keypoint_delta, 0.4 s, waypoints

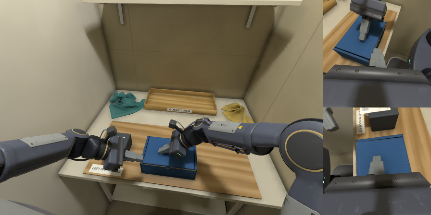R 1 556 387, -68 72 12, 18 0 98, 0. L -83 500 315, 81 57 13, 16 0 -99, 0. Base. Camera 663, 0 63 78, 100 0 0

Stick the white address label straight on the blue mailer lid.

R500509500501499500501499500 L500499501500500494498500503 B500500500
